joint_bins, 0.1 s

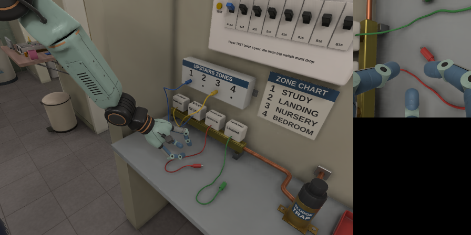R joints 15 36 113 -132 28 -21, 559 -252 100, 54 -52 -66, -46 48 -75, 33, tips 0 -25 146, 21 12 146, -21 12 146. Torso joints 290. Camera 118 -540 584, 67 48 -56, 60 -80 3

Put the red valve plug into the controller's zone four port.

126 138 123 132 134 128 60 128 128 128 128 128 128 128 128 128 128
